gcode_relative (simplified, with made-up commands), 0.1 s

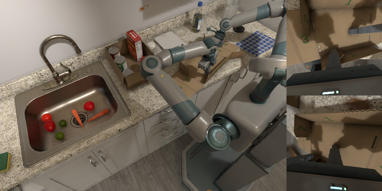R 477 -258 165, -4 52 -86, 7 -85 -52, 0. L 396 -156 195, 2 -26 -97, 9 -96 26, 0. Base. Camera -27 635 1113, 49 -33 -81, -64 -77 -8

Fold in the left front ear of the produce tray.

T1 G91 G1 X0.0 Y0.0 Z0.0 A0.0 B0.0 C0.0 S0.1
T2 G91 G1 X11.9 Y9.7 Z8.4 A0.0 B0.0 C0.0 S0.3
